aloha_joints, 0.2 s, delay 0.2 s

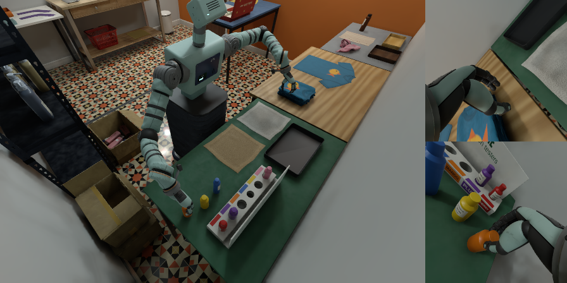R joints 21 49 23 81 77 -92 11, 505 -555 72, 0 0 -100, 100 -1 0, 18, tips 13 20 104, 18 51 106, 3 51 105. L joints 8 89 -6 125 78 -67 64, 440 378 125, 0 0 -100, -100 0 0, 39, tips 13 -14 104, 18 -65 105, 4 -65 105. Torso joints 226. Base. Camera 777 -708 848, -42 48 -77, 74 67 1
[0.144, 1.554, -0.112, 2.176, 1.353, -1.168, 1.124, 0.49, 0.013, -0.014, 0.104, 0.018, -0.065, 0.105, 0.004, -0.065, 0.105, 0.373, 0.851, 0.409, 1.420, 1.349, -1.602, 0.200, 0.23, 0.013, 0.020, 0.104, 0.018, 0.051, 0.106, 0.003, 0.051, 0.105, 0.226, 0.000, 0.000, 0.000]

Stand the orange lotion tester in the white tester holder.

[0.142, 1.555, -0.111, 2.176, 1.353, -1.167, 1.124, 0.49, 0.013, -0.013, 0.104, 0.018, -0.065, 0.105, 0.004, -0.065, 0.105, 0.383, 0.885, 0.410, 1.442, 1.388, -1.649, 0.247, 0.03, 0.014, 0.034, 0.102, 0.018, 0.042, 0.103, 0.003, 0.048, 0.104, 0.226, 0.000, 0.000, 0.000]
